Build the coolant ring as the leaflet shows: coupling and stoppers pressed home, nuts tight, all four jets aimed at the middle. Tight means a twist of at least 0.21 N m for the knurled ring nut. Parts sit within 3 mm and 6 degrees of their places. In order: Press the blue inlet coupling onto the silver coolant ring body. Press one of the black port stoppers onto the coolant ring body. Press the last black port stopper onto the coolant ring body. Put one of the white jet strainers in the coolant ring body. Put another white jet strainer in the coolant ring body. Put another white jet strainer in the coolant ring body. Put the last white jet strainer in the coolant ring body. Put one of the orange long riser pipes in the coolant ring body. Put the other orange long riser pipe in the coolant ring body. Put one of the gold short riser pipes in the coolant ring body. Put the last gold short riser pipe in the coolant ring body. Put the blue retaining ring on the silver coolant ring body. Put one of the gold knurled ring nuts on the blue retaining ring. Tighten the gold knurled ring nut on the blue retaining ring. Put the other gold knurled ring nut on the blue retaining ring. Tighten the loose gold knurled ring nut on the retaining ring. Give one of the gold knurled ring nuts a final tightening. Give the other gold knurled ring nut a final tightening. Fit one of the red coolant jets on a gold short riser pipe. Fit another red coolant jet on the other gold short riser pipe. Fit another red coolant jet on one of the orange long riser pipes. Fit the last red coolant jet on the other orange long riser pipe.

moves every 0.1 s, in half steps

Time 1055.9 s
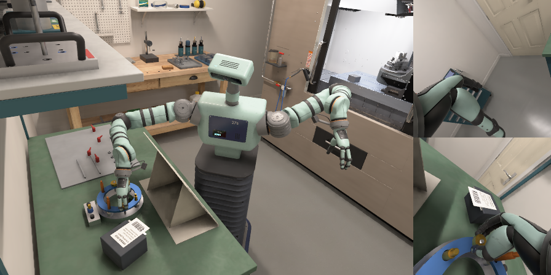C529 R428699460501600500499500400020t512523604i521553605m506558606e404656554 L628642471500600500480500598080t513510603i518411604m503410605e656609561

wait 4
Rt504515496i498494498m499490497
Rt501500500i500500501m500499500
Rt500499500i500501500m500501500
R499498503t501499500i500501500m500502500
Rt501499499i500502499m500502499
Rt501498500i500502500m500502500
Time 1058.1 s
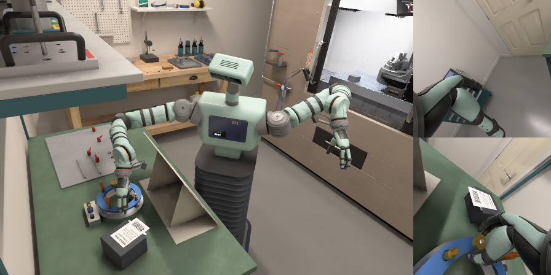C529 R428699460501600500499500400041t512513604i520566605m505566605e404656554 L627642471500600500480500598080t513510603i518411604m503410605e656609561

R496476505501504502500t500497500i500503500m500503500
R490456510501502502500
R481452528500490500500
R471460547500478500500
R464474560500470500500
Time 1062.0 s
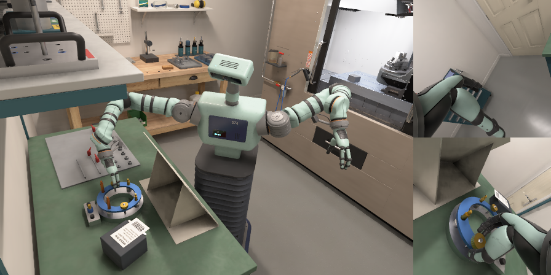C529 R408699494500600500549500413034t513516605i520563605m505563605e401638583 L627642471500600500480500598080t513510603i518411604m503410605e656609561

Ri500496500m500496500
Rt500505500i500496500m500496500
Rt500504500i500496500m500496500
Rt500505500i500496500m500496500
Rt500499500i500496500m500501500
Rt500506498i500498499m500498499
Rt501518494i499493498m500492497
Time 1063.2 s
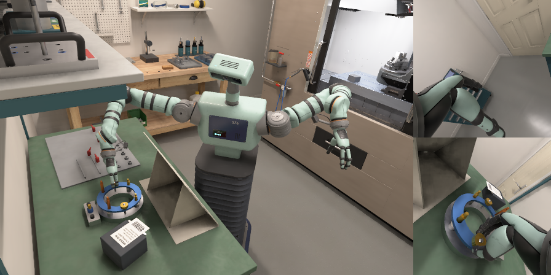C529 R408699494500600501525501403022t509523604i520556605m506559605e402632584 L628642472500600500480500598080t513510603i518411604m503410605e656609561

R498496501498552501500t507529488
R498496501498552501500m499484493
R499496503500554500500t510528488
R499496503500554500500
R496496502498542501500
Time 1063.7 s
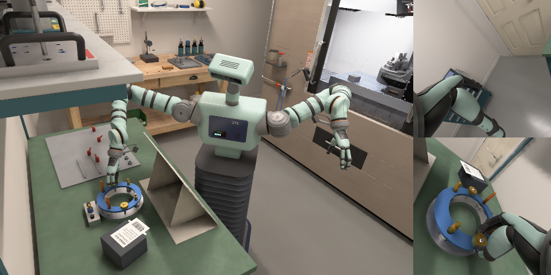C529 R408699494500600500477500403021t507524604i520555605m506559605e404628585 L628642471500600500480500598080t513510603i518411604m503410605e656609561

R496496502t512528488m498483493
R496496502500506500500
hold
Rt513528488
hold
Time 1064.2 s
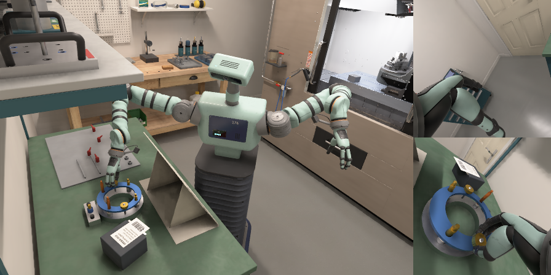C529 R408699494500600500473500404021t508524604i521556605m504559605e403629585 L628642471500600500480500598080t513510603i518411604m503410605e656609561

hold
R497496504501516502500
R499496503501528502500t513529488i497487496
R499496503500522500500
hold
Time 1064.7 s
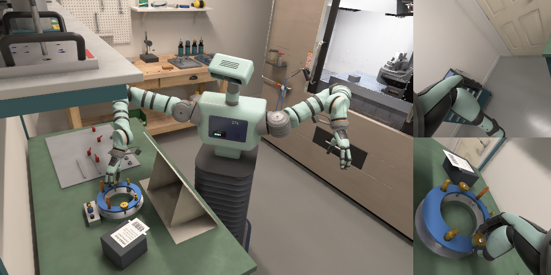C529 R408699494500600500460500408021t510524604i521556605m504559605e403630584 L628642471500600500480500598080t513510603i518411604m503410605e656609561

hold
R497496504500516500500
R496496502500528500500
R498496501500532500500
R499496503500532500500t513529487i497486495
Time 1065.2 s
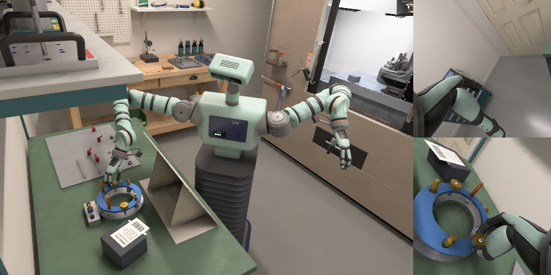C529 R408699493500600500444500417021t510524604i521556605m504559605e402634583 L628642471500600500480500598080t513510603i518411604m503410605e656609561

R499496503500522500500
hold
R497496504
Rt501524489
Rt492514494i499490497m501487495
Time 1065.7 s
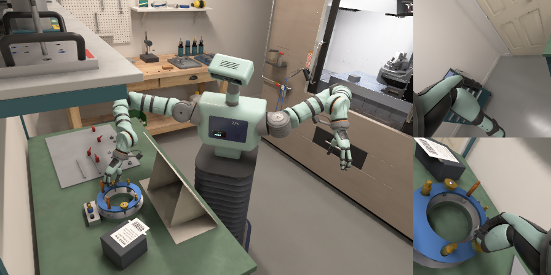C529 R408699492500600500439500421000t525547595i519551604m504555604e401636581 L628642471500600500480500598080t513510603i518411604m503410605e656609561

Rt491503499i499492497
Rt491505499i499489497m501486495
Ri498488496
Rt491505498m500485494
Rt491506498i498487496m499484494
R501496506500500500500
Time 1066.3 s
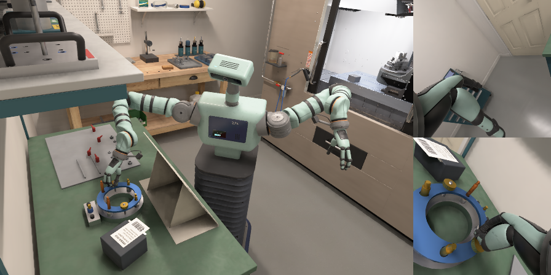C529 R408699492500600500439500421000t525547597i520551605m505554605e401636581 L627642471500600500480500598080t513510603i518411604m503410605e655609562

hold
Rt492509496i498486495m500483493
hold
Rt494509495
Rt493504498i498491496m498488494
R503498510t491486505i499503499m499500498
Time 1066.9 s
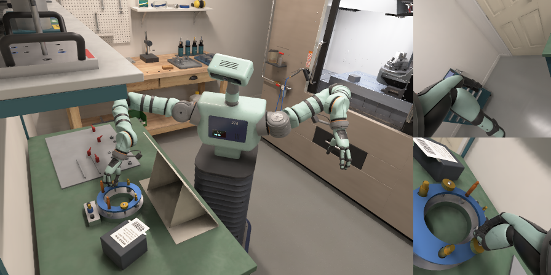C529 R408699492500600500438499421000t526546598i521549605m506553606e401637581 L627642471500600500480500598080t513510603i518411604m503410605e656609561

Rt492473507i500513500m500510499
Rt490466507i501513501m500513500
Rt488460507i500513501m500513501
Rt485460504m500506500
Rt484473499m500502500
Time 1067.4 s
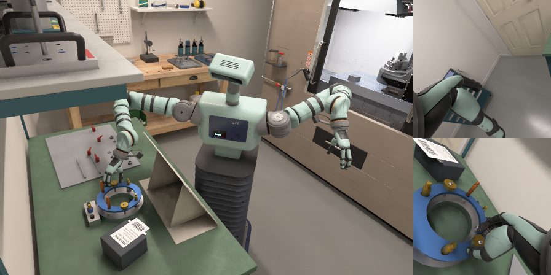C529 R408698493500600500438500421042t516511605i520565606m506567605e401636581 L628642472500600500480500598080t513510603i518411604m503410605e656609561

Rt495498500m500499500
Rt501508501
Rt504511501
Rt503507500
hold
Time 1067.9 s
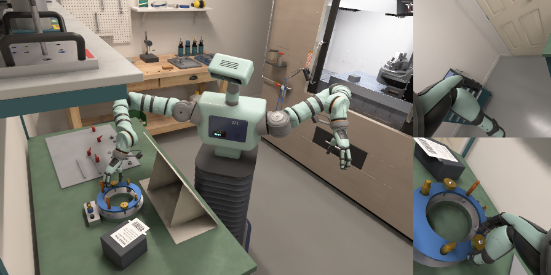C529 R408699493500600500438500421042t512511605i520566606m506566605e401637581 L627642471500600500480500598080t513510603i518411604m503410605e656609561

hold
hold
hold
hold
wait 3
R499498510
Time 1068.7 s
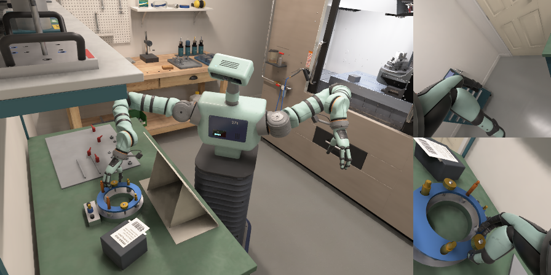C529 R408699493500600500439500421041t513513604i520566606m506566605e401637581 L627642472500600500480500598080t513510603i518411604m503410605e656609561

R497498515500494500500
R498498513500462500500
R500498509502428499500
R500496504502418499500
R499496503500420500500
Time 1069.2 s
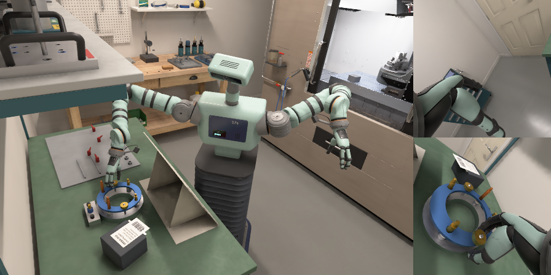C529 R408699495500600502478502402041t513513604i520566606m505566605e404627585 L628642472500600500480500598080t513510603i518411604m503410605e656609561

R498496501497422499500i500499500
R497496499497422499500
R500496500497430499500
R503494501499444498500
R501496502500462500500
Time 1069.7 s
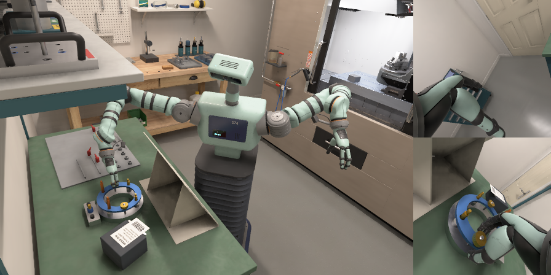C529 R407699495500600500543500410041t513513604i520566606m506566605e402633584 L627642472500600500480500598080t513510603i518411604m503410605e656609561

R501498502500482500500
hold
hold
hold
hold
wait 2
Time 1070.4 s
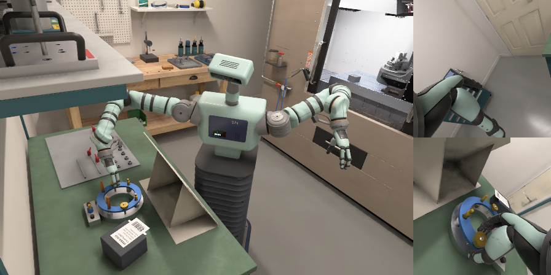C529 R407699495500600500550500413041t513513604i520566606m506566605e402635583 L627642472500600500480500598080t513510603i518411604m503410605e656609561

R501496502500476500500
R501496502500452500500
R499498503500444500500
R499498503500448500500
R501496502500468500500
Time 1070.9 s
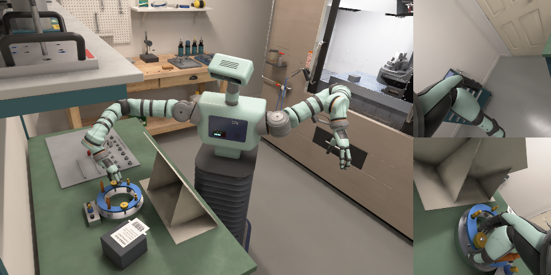C529 R407699495500600500580500440041t513513604i520566606m506566605e400646578 L627642471500600500480500598080t513510603i518411604m503410605e656609561

hold
hold
R501496502500500500500
R501498502
Rt500503500i500496500m500497500
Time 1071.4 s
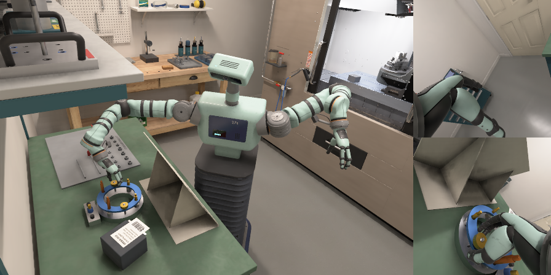C529 R407699495500600500582500442041t513513604i520566606m506566605e400647577 L627642472500600500480500598080t513510603i518411604m503410605e656609561

Rt500505500i500494500m500495500
Rm500495500
Rt500504500i500494500m500499500
Rt500504500i500494500
Rt500504500i500494499m500501499
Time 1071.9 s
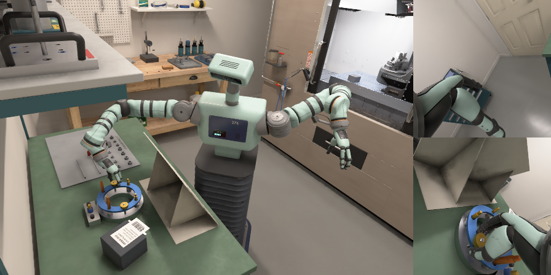C529 R407699495500600500582500442030t513519604i520558606m506564606e400647577 L628642471500600500480500598080t513510603i518411604m503410605e656609561

Rt500504500i500499499
Rt500504500
Rt499504500
Rt499504500i499500500
Rt500504500
Rt500504500
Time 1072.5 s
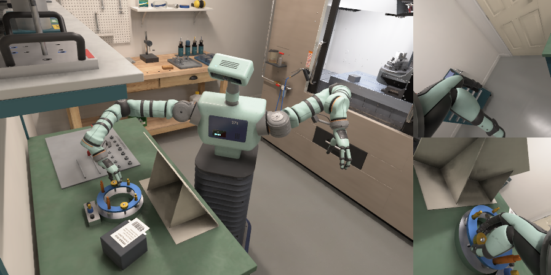C529 R407699495500600500582500442025t513525605i520560605m506565605e400647577 L627642472500600500480500598080t513510603i518411604m503410605e656609561

Rt501500500
Rt501507498i500495499m500496499
Rt501516494i499490498m500491498
Rt502524490i498487496m499488496
Rm499488497
Ri498487497
R500496500500502500500t502524489i498486496m500487496
R500496500500516500500
R500496500500530500500
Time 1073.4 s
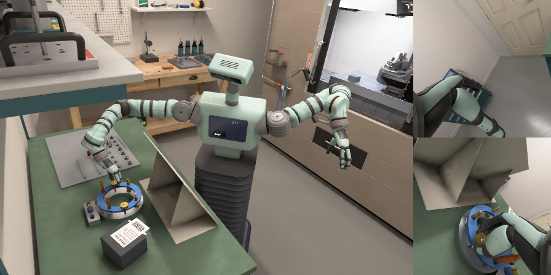C529 R407699495500600500579500438020t513528604i520557605m505563605e400646578 L627642472500600500480500598080t513510603i518411604m503410605e656609561

R500496500498538501500
R500496500498540501500
R497496499500538500500
R496496497500536500500
R496496497498524501500t508524490i498489497m499486496
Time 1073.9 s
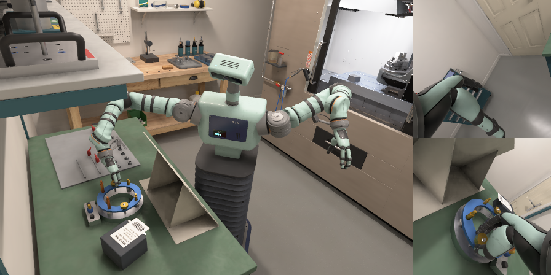C529 R408699496500600500554500416019t507528603i521555605m506564605e401637583 L628642472500600500480500598080t513510603i518411604m503410605e656609561

hold
R494496497500504500500t511525490m499485496
hold
hold
R498498501500500500500t512525489i497490496m498485495
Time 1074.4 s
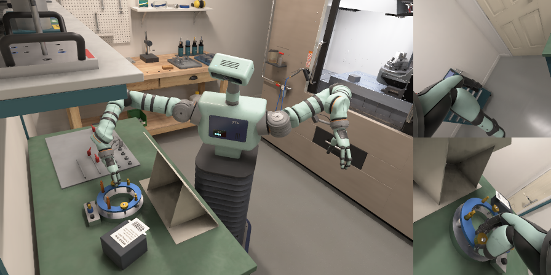C529 R408699496500600500551500414019t508528604i521555605m507564605e402636584 L628642472500600500480500598080t513510603i518411604m503410605e656609561

hold
hold
Rt504522490i498489497m498483495
Rt497514494i498489497m498483495
Rt495509495i499491497m499487496
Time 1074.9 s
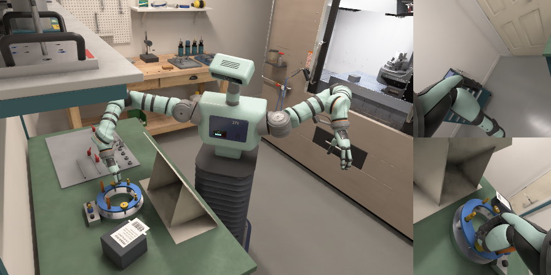C529 R409699495500600500551500414000t522545598i519550604m505560604e402636583 L628642471500600500480500598080t513510603i518411604m503410605e656609561

R490498503t494508496i499491497m500487496
hold
Rt496507497
Rt494496502i499498499m499493498
Rt492478506i500509501m499501500
